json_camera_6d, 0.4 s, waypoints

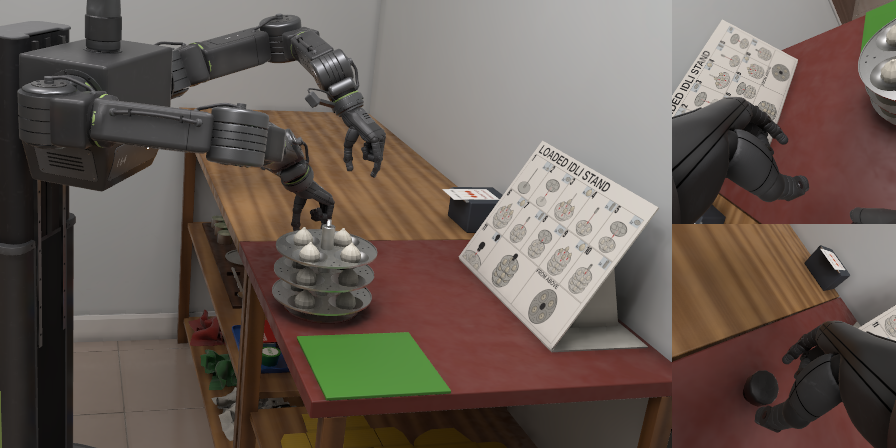R -52 8 1892, -9 94 33, 79 -13 60, 36, tips 13 6 104, 12 72 105, 5 37 62, -8 34 56, -18 33 50. L 51 -108 1805, -10 94 33, -86 -25 44, 25, tips 12 -13 104, 13 -65 105, 5 -37 62, -8 -34 56, -18 -33 50. Base. Camera 703, 9 -94 -33
{"right": {"position": [-0.052, 0.008, 1.892], "rotation": [-0.608, -0.318, 0.728, 0.788, -0.133, 0.601], "gripper": 0.036, "thumb": [0.013, 0.006, 0.104], "index": [0.012, 0.072, 0.105], "middle": [0.005, 0.037, 0.062], "ring": [-0.008, 0.034, 0.056], "little": [-0.018, 0.033, 0.050]}, "left": {"position": [0.051, -0.108, 1.805], "rotation": [-0.497, 0.242, -0.834, -0.862, -0.247, 0.442], "gripper": 0.025, "thumb": [0.012, -0.013, 0.104], "index": [0.013, -0.065, 0.105], "middle": [0.005, -0.037, 0.062], "ring": [-0.008, -0.034, 0.056], "little": [-0.018, -0.033, 0.050]}, "base": [0.000, 0.000, 0.000]}

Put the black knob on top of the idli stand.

{"right": {"position": [-0.055, 0.023, 1.898], "rotation": [-0.681, -0.307, 0.665, 0.727, -0.168, 0.666], "gripper": 0.028, "thumb": [0.013, 0.012, 0.104], "index": [0.012, 0.067, 0.105], "middle": [0.005, 0.037, 0.062], "ring": [-0.008, 0.034, 0.056], "little": [-0.017, 0.033, 0.050]}, "left": {"position": [0.051, -0.108, 1.805], "rotation": [-0.497, 0.243, -0.833, -0.862, -0.247, 0.442], "gripper": 0.025, "thumb": [0.012, -0.013, 0.104], "index": [0.013, -0.065, 0.105], "middle": [0.005, -0.037, 0.062], "ring": [-0.008, -0.034, 0.055], "little": [-0.017, -0.033, 0.050]}, "base": [0.000, 0.000, 0.000]}
